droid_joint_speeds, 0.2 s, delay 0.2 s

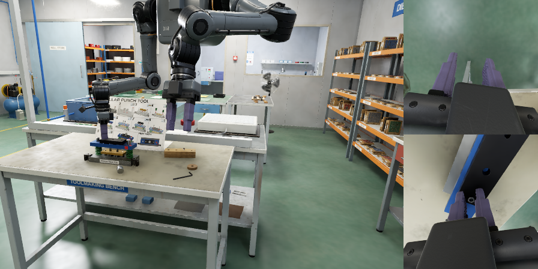R joints -12 1 15 100 -69 -86 -92, 320 -272 123, 0 0 -100, 56 83 0, 17. L joints 56 51 -65 92 -75 -35 126, 546 337 301, 29 11 -95, 11 -99 -8, 42. Torso joints 690. Base. Camera 1094 741 463, -83 -50 -26, -52 85 2

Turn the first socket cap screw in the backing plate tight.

[0.01, 0.00, 0.00, -0.01, -0.02, 0.00, -0.01, 0.98, 0.00, 0.00, 0.00, 0.00, 0.00, 0.00, 0.00, 0.56, 0.000, 0.000, 0.000, 0.00]
